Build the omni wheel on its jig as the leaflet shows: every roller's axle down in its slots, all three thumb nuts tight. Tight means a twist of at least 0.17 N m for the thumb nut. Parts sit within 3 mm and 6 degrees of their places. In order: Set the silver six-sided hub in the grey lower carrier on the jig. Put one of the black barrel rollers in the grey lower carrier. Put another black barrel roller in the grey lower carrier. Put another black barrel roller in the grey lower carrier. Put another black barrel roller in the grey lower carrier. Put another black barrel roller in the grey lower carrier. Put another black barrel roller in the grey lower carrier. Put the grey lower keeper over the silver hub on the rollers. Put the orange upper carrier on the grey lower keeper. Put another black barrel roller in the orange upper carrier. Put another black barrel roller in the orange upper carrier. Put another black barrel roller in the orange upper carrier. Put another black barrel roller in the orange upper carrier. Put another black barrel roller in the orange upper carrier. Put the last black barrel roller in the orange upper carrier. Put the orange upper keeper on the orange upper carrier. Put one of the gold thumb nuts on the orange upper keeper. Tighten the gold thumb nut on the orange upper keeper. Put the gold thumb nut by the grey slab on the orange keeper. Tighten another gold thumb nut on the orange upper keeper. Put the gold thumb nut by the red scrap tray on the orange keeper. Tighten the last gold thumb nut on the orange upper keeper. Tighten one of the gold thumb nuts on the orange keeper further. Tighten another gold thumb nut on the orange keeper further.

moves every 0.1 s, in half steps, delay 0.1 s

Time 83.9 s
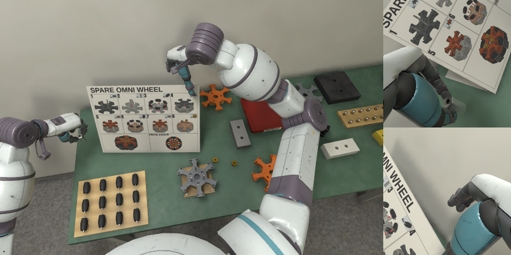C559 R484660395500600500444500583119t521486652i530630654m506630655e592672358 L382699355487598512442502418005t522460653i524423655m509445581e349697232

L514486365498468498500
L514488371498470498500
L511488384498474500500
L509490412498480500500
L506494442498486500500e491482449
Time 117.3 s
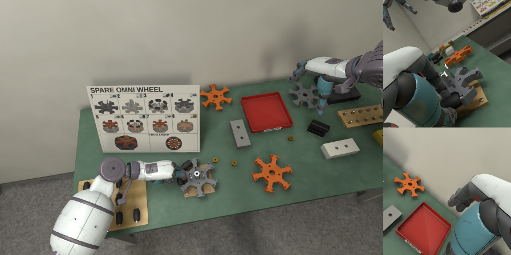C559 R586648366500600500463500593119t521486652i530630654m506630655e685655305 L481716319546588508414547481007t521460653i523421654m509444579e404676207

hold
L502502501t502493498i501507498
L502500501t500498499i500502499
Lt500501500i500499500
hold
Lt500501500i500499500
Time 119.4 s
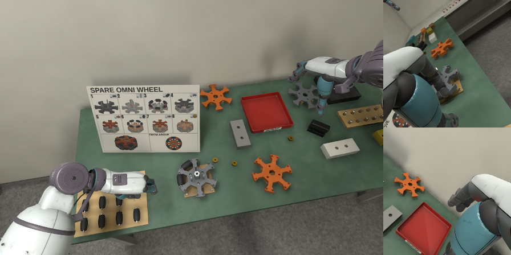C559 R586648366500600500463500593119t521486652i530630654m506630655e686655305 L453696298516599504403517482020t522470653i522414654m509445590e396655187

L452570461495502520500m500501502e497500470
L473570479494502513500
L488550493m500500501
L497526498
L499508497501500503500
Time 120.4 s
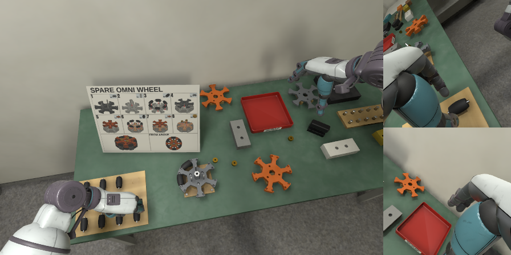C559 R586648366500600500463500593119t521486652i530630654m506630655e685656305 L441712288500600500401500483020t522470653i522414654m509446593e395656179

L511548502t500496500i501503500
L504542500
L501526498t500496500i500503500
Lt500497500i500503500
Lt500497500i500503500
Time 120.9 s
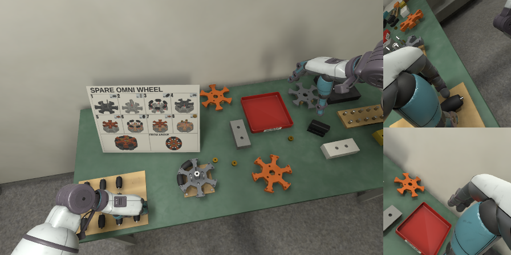C559 R586648366500600500463500593119t521486652i530630654m506630655e685656305 L443721289500600500401500483014t522466653i523417654m509446593e395659180

Lt499497500i500503500
L500500500498500499500t499497500i500503500
Lt500497500i500503500
Lt500497500i500504500
Lt500499500i500501500
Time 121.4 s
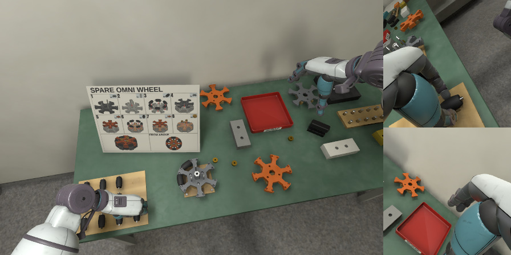C559 R586648366500600500463500593119t521486652i530630654m506630655e685656305 L443721288500600499401500483008t521462653i523421655m509446593e395659180

Lt501495498i501505498m500500497
Lt501490497i501509497m500501496
L500496500t501489497i501510497m500501496
L502476501503504499500m500500496
L504452500503510499500m500500496e499482506
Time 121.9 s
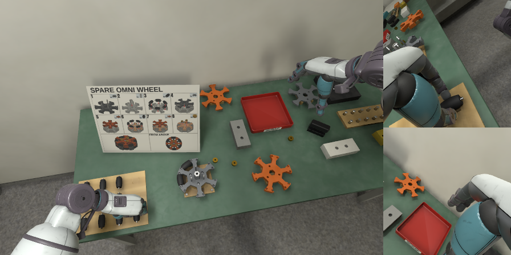C559 R586648366500600500463500593119t521486652i530630654m506630655e685656305 L443721288500600500401500484006t521460653i523422654m509446589e395659180

L509420501504516500500m500500496e498472515
L516400505506524501500m500500496
L528408508508538503500
L540426511510550504500m500500496
L550452514510558506500
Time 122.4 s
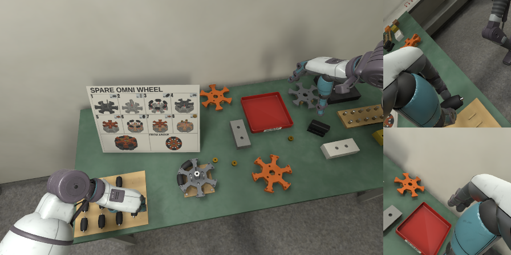C559 R586648366500600500463500593119t521486652i530630654m506630655e685655305 L447699290500600506400499508006t521460653i523422654m509446583e395654184

L553474517510560506500e511494573
L555490518512560507500m500499498
L554496515513560510500
L554498515511558512500
L554500515510558514500
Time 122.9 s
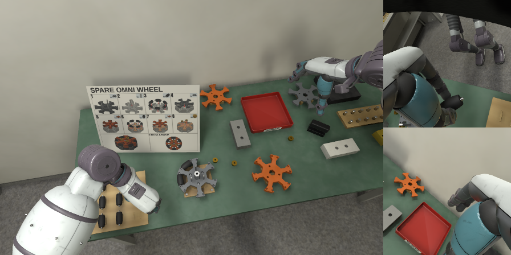C559 R586648366500600500463500593119t521486652i530630654m506630655e685655305 L461694294500598518419489558006t521460653i523422654m509445579e398654202

L556500516512558515500e524498571
L556500516511556516500e523492566
L554500515513556517500e525484565
L554502515512556519500e523464561
L554502515513556520500e524444560
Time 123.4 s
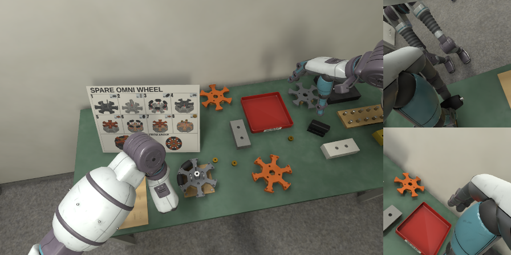C559 R586648366500600500463500593119t521486652i530630654m506630655e685655305 L477694299499595531467470590006t521460653i523422654m509445579e406650224

L553506514512554522500e525438555
L553516514512554522500e531434557
L550528514511554523500e532454555
L544544513511550523500e531476549
L536558510511542521500e529480544
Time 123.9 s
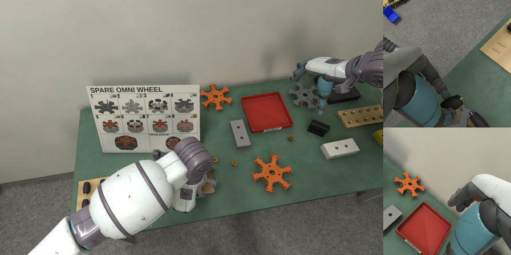C559 R586648366500600500463500593119t521486652i530630654m506630655e685655305 L489699303499591541516459590006t521460653i523422654m509445579e412638236

L523556505508530514500e520488529
L513544501504518509500e513504520
L504522500e505506508
hold
hold
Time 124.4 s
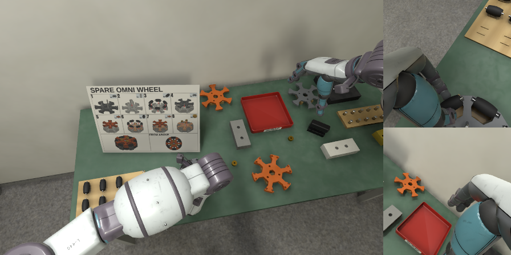C559 R586648366500600500463500593119t521486652i530630654m506630655e685656305 L494709305498589546537458583006t521460653i523422654m509445579e417637243

hold
L500502500
L501506498
L503508495
L503508495
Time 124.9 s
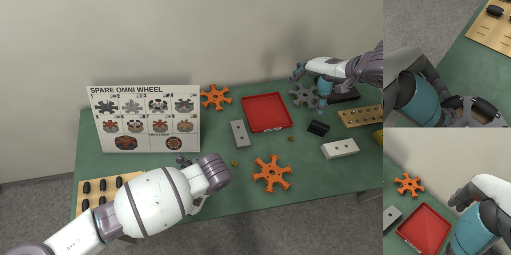C559 R586648366500600500463500593119t521486652i530630654m506630655e686655305 L494710304498589546537458583006t521460653i523422654m509445579e417637243

L501510498
L500510500
L502508501
L503508499
L503506499
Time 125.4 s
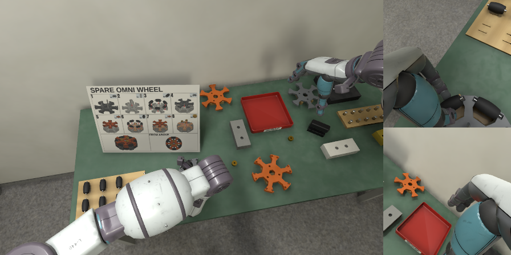C559 R586648366500600500463500593119t521486652i530630654m506630655e686655305 L494713304498589546537458583006t521460653i523422654m509445579e417638243

L501504498499500497500
L501504498
L500504500499500494500
L497502501496500488500
L494502501493500481500
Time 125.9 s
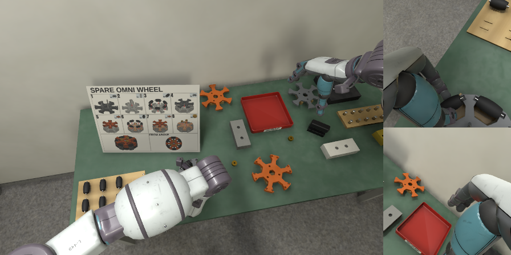C559 R586648366500600500463500593119t521486652i530630654m506630655e686655305 L495714304501589545535458583006t522460653i523422654m509445579e416640243

L493504503492500479500
L493504503494500482500
L497506501496500491500
L500506500
L500508500
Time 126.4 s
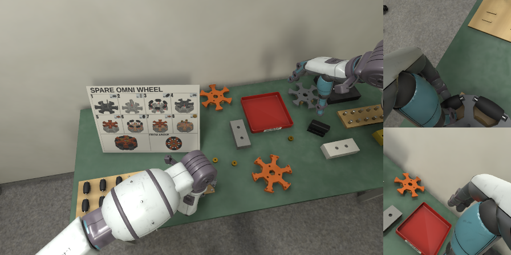C559 R586648366500600500463500593119t521486652i530630654m506630655e686655305 L494715304513591540529458586006t521460653i523422654m509445579e413643237

hold
hold
Lt501491498i501508498m500499500
Lt501496499i501503499
Lt500501500i500499500m500501500
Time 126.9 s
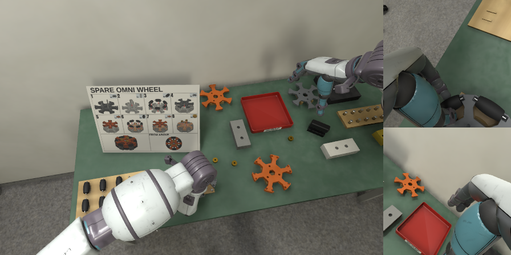C559 R586648366500600500463500593119t521486652i530630654m506630655e686655305 L494715304513591540529458586007t521461653i524422654m509444579e413643237

Lm500501500
Li500499500
Lt500500499
Li499499500
L500500500
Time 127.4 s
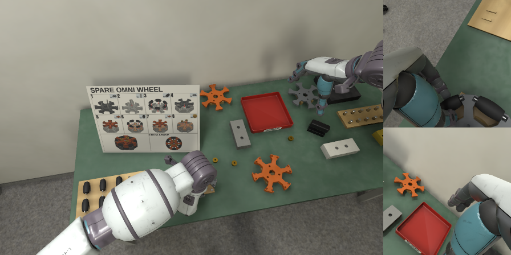C559 R586648366500600500463500593119t521486652i530630654m506630655e686655305 L494716304513591540529458586010t521463653i524421654m509445579e413643237

Li500499500
Lt500499501i500501500
L498496499
L496476491
L491452485498496499500t501500500i500499500e489472484
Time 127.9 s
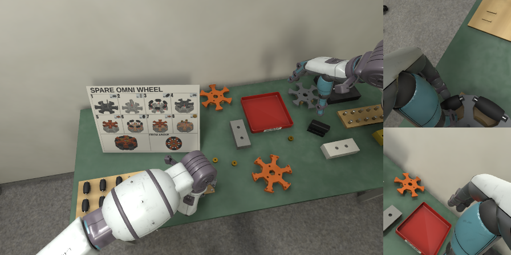C559 R586648366500600500463500593119t521486652i530630654m506630655e686655305 L494715304513591540529458586010t521463653i523421654m509445579e413643237

L480424487493480493500t500506500i499495500m500500503e486462477
L465412495487464487500t500507500i499494500m500500507e481466467
L448428501483452482500m500502509e477478457
L431454505481444481500m500501509e476490452
L420478504480440483500t500501500i500499501m500500503
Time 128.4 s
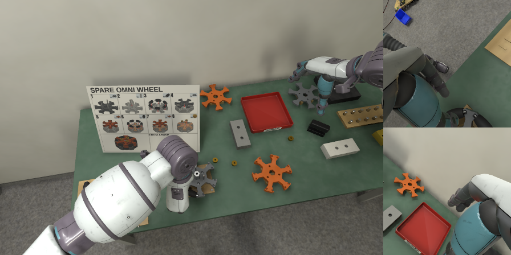C559 R586648366500600500463500593119t521486652i530630654m506630655e685655305 L485697301511593535500465594018t521469653i523415654m509447587e408636230

L418492503480440483500m500500503
L416500502481440486500m500499503
L416500502482440487500e480508452
L418500503483440489500e481500451
L418498503485440491500
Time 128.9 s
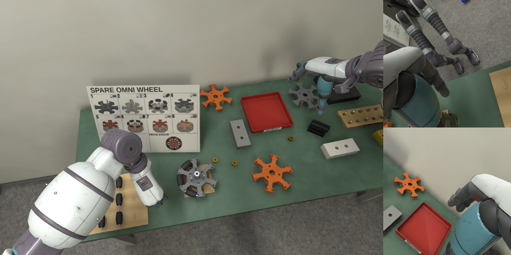C559 R586648366500600500463500593119t521486652i530630654m506630655e686655305 L463695302508597523445485582019t521470653i523414655m509446592e402638216

L418500503484438492500
L417502501484438492500
L416500502484438495500e487500457
L418502503486438496500e488496455
L421510503487438499500e489502453
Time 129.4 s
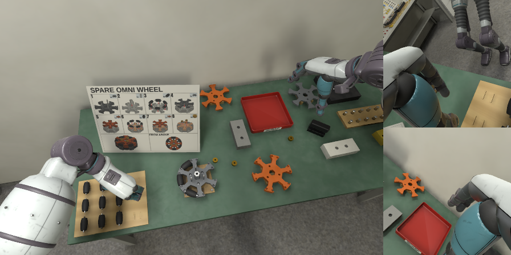C559 R586648366500600500463500593119t521486652i530630654m506630655e685656305 L438695302504599510406500535019t521470653i523414655m509446592e397639202

L425522500488438500500e490506456
L436548500490442501500e492512464
L447566502492450502500e494516468
L468564502493464503500
L484552499496478502500
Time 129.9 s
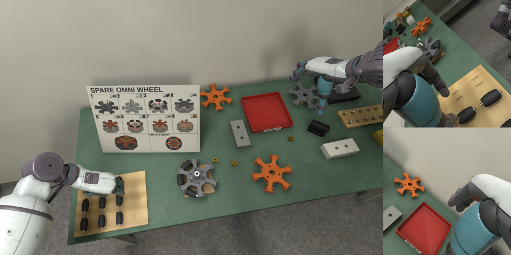C559 R586648366500600500463500593119t521486652i530630654m506630655e686655305 L423706302501600501401501490019t521470653i523414655m509446592e396642194

L497530501
hold
hold
L500500500
L500504500
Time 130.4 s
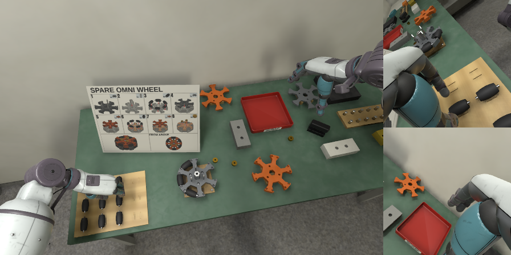C559 R586648366500600500463500593119t521486652i530630654m506630655e686655305 L422711302500600500401500483019t521470653i523414655m509446592e395644193

L506522501
L512542503t500498500i500503500
L511550502t500495500i500507500
L504544500502500501500e501510503
L500526500t500496500i501507500e500504500
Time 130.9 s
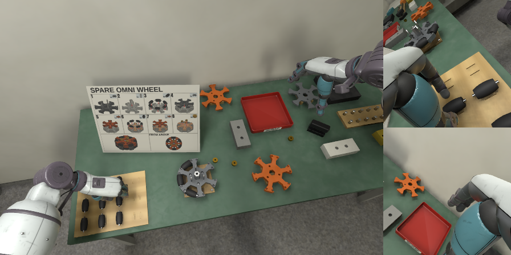C559 R586648366500600500463500593119t521486652i530630654m506630655e686655305 L424719303500600500401500484014t521467653i523419655m509446592e396647193

Lt500496500i501507500
Lt500496500i501507500
L500500500t500501500i500503499
Lt501496499i501507498m500500499
Lt501491497i502511496m500500496
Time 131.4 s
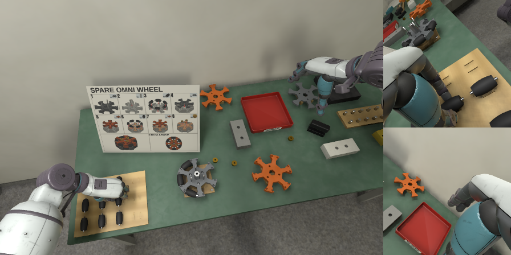C559 R586648366500600500463500593119t521486652i530630654m506630655e686655305 L424721303500600501401500483009t521465654i523424656m509446593e396647194

Lt501487497i502513496
Lm500500496
Lm500500496
Lm500500496
L500496500m500500496
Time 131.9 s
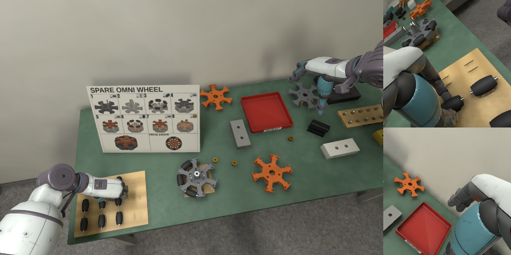C559 R586648366500600500463500593119t521486652i530630654m506630655e686655305 L424721303500600501401500483007t521463653i524425655m509445585e396647193

L501476498500502500500
L504450500502504501500m500500496
L510420499503508502500e498472499
L520400498504512500500m500499497e499464502
L547398501508520503500e500466507
